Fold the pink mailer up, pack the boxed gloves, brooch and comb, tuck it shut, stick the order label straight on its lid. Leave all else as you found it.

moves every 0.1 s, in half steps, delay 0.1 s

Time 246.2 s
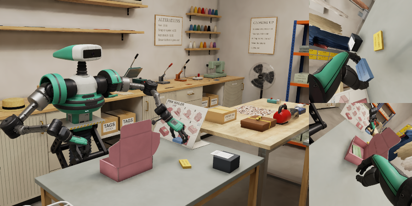C512 R412648603512599508581486557005t514536624i524557625m506556625r490541566l479539559e319617625 L539655700530591528429501570069t514495625i524411625m506410625r490457556l478458551e494589786

L389494476
L389498472
L398496459502500502500
L407496444e517526426
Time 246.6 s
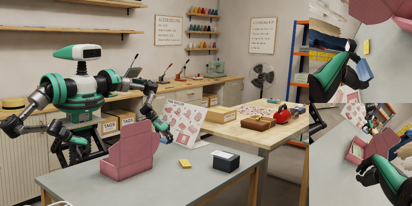C512 R412648603512599508581486557005t514536624i524557625m506556625r490541566l479539559e319617625 L517654695530591528430501571069t515495624i524410625m506410625r490457556l478458551e495591782

L415498427e515530404
L422500419e510530395
L426500414e502528389
L426500414e492528388
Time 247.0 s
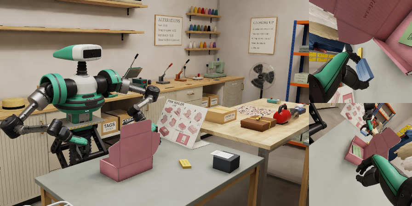C512 R412648603512599508581486557005t514536624i524557625m506556625r490541566l479539559e319617625 L498653681529591528430500571069t515495624i524410625m506410625r490457556l478458551e498597764

L426498414e482526391
L426498416e474522392
L426500416e466518395
L430500420e463516405
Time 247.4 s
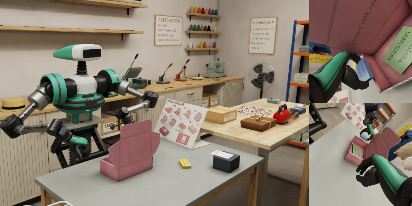C512 R412648603512599508581486557005t514536624i524557625m506556625r490541566l479539559e319617625 L483653663529591529429500571069t515495624i524410625m506410625r490457556l478458551e494602741

L457498450
L484500481
L500498500
hold
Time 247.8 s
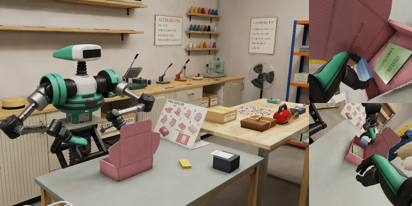C512 R412648603512599508581486557005t514536624i524557625m506556625r490541566l479539559e319617624 L473653652529591529429500571069t515495624i524410625m506410625r490457556l478458551e489605728

hold
hold
L500534500
L500568502
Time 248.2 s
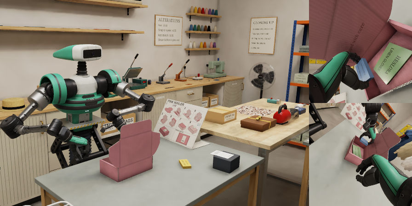C512 R412648603512599508581486557005t514536624i524557625m506556625r490541566l479539559e319617625 L473653652529591529430500571069t515495624i524410625m506410625r490457556l478458551e489604728

L498582502
L500572502e488522501
L500558502
L500544500
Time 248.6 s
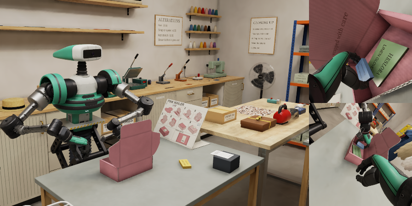C512 R412648603512599508581486557005t514536624i524557625m506556625r490541566l479539559e319617625 L473668652528591529429499571069t515495624i524410625m506410625r490457556l478458551e486610729

L498524500
hold
hold
hold
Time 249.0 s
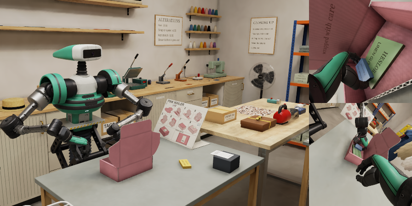C512 R412648603512599508581486557005t514536624i524557625m506556625r490541566l479539559e319617625 L473674652529591529429500571069t515495624i524410625m506410625r490457556l478458551e485612729

Lt500491500i500505500m500504500
Lt500501500i500501500m500501500
L500498500i500499500m500499500
Lt500501500i500498500m500498500
L500496500t500501500i500498500m500497500
L500494500t500502500i500497500m500497500
L500480500t500508500i500493500m500493500r500500503l500501503
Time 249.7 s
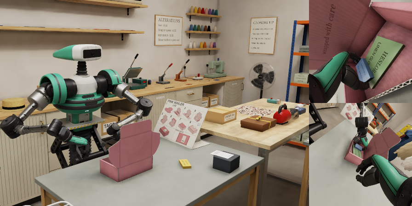C512 R412648603512599508581486557005t514536624i524557625m506556625r490541566l479539559e319617625 L473673652529591529429500571075t515498624i524408625m506407625r490457556l478458551e485612729

L500464500r500501503
L500446500r500502507l501502506
L500432500m500499500r500501504
L502424500r500500504l500500503e514468497
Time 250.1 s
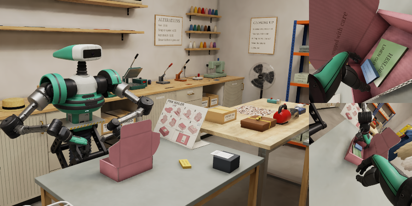C512 R412648603512599508581486557005t514536624i524557625m506556625r490541566l479539559e319617625 L473665652529592528430500571089t515505624i524401625m506401625r490459561l479460556e487610729

L502428500r500500502l500500502e514468495
L500454500r500500502
Lr500500502
L500498500l500500501
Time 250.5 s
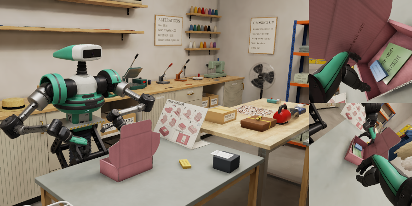C512 R412648603512599508581486557005t514536624i524557625m506556625r490541566l479539559e319617625 L473653652529592528430500571090t515506624i524401625m506401625r490459564l478461559e489605728

Lr500501501
L505500506500498500500t500497500i500503500m500503500
L529500533494490501500t500495500i500506500m500505500
L556500563490480503500t500495500m500505500
L572500582488474503500t500495500i500504500m500505500
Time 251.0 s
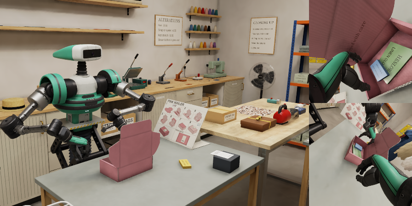C512 R412648603512599508581486557005t514536624i524557625m506556625r490541566l479539559e319617625 L476653655528592528428501569083t515503624i524405625m506404625r490460566l478461559e490605731

L574498584488472503500t500496500m500502500e527488594
L570498584490472503500t500498500m500502500e521482595
L570498582490472505500e513482595
L572498582490474505500e507480598
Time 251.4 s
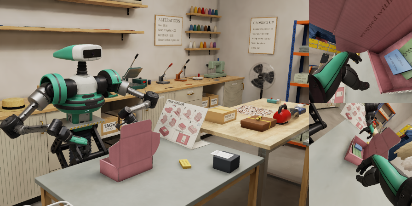C512 R412648603512599508581486557005t514536624i524557625m506556625r490541566l479539559e319617625 L490653672520595524416504554074t515498624i524408625m506408625r490460566l478461560e496603751

L572500580488474503500e500478592
L572500568488472503500e497478577
L576500545488472503500
L581502509488470503500
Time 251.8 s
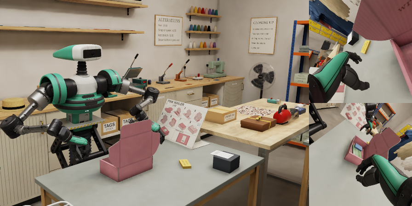C512 R412648603512599508581486557005t514536624i524557625m506556625r490541566l479539559e319617625 L505653687513597519407505536074t515498624i524408625m506409625r490460566l478461560e496598770

L584502472488470503500
L586504448488470503500
L587504440488470503500
L587502438486470503500e503508427
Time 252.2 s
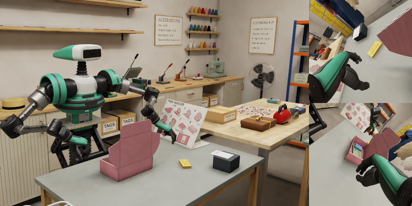C512 R412648603512599508581486557005t514536624i524557625m506556625r490541566l479539559e319617625 L522654684506599513401504514074t515498624i524408625m506409625r490460566l478461560e497599767

L587504438486470501500e501504422
L583508440486472501500e497504420
L573518445488474501500
L553540459490482499500
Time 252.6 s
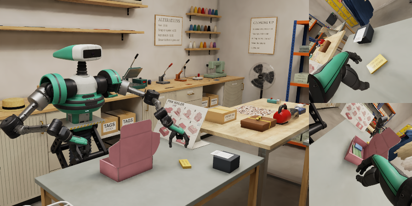C512 R412648603512599508581486557005t514536624i524557625m506556625r490541566l479539559e319617625 L540655671501600505400501493074t515498624i524408625m506409625r490460566l478461560e497601752

L530560475494490499500
L513546491498496498500
hold
hold
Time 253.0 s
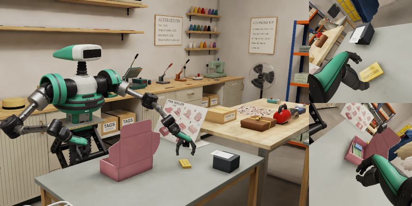C512 R412648603512599508581486557005t514536624i524557625m506556625r490541566l479539559e319617625 L548665665499600500401500483074t515498624i524408625m506409625r490460566l478461560e494604741

L498500498
hold
L500504498
L502524498
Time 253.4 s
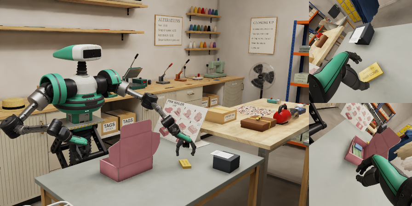C512 R412648603512599508581486557005t514536624i524557625m506556625r490541566l479539559e319617625 L548665665500600500401500483074t515498624i524408625m506409625r490460566l478461560e494604741

L502544496
L502550496500498500500
L500542498
L500536500
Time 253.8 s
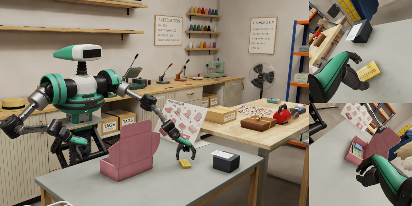C512 R412648603512599508581486557005t514536624i524557625m506556625r490541566l479539559e319617625 L548672664500600500402500483074t515498624i524408625m506409625r490460566l478461560e492607738

L500530500
L500518500
hold
hold
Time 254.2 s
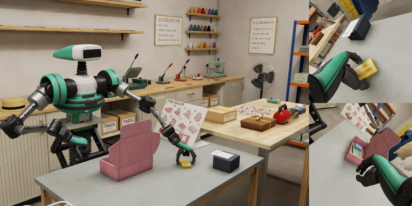C512 R412648603512599508581486557005t514536624i524557625m506556625r490541566l479539559e319617625 L548679664500600500402500482074t515498624i524408625m506409625r490460566l478461560e490609736

hold
Lt500497500i500503500m500503500
Lt500495500i500505500m500505500
Li500505500m500505500
L500498500t500495500i500505500m500505500
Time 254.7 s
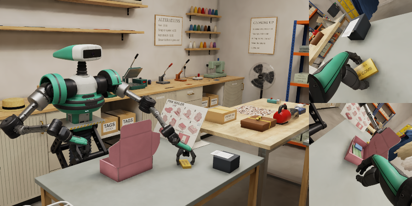C512 R412648603512599508581486557005t514536624i524557625m506556625r490541566l479539559e319617625 L548679664500600500402500482067t515494624i524412625m506412625r490460566l478461560e490609736

Lt500496500i500505500m500505500
Lt500496500i500505500m500505500
Lt500496500i500505500m500505500
Lt500496500i500505500m500505500
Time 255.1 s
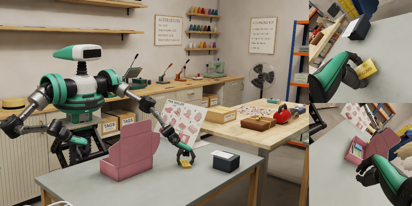C512 R412648603512599508581486557005t514536624i524557625m506556625r490541566l479539559e319617625 L548679664500600500402500482056t515489624i524418625m506418625r490460566l478461560e490609736

Lt500496500i500505500m500505500
Lt500496500i500505500m500505500
Lt500496500i500505500m500505500
Lt500498500i500501500m500501500
Lt500491499i500502500m500503499r500500499l501500499
